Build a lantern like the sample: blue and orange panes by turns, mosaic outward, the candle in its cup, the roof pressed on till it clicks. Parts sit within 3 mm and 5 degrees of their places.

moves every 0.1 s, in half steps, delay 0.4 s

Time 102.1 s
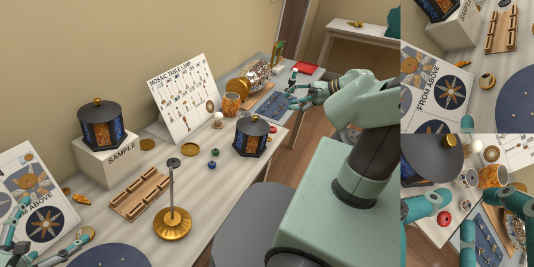C537 R598625476430559540518460590038t500474646i523513647m477514647e681610400 L427627329513530594599502486142t500582647i571459647m429459647e468643236

hold
hold
hold
hold
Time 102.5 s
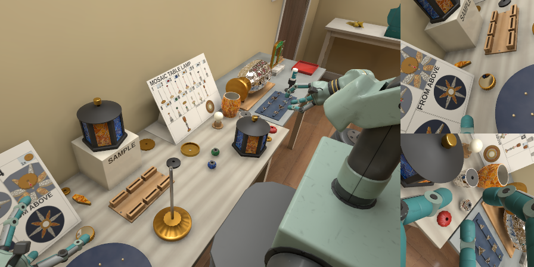C537 R598625476431559541518460590038t500474646i523513647m477514647e681610400 L427627329513530594599502486142t500582647i571459647m429459647e468643236

hold
hold
hold
hold
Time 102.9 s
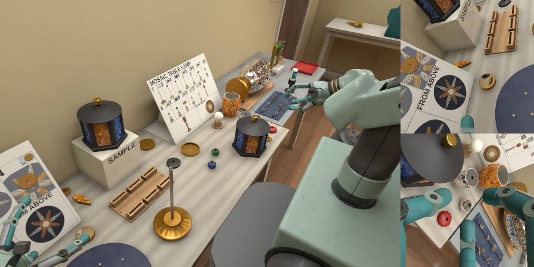C537 R598625476431559541518460590038t500474646i523513647m477514647e681610400 L427627329513530594599502486142t500582647i571459647m429459647e468643236

done
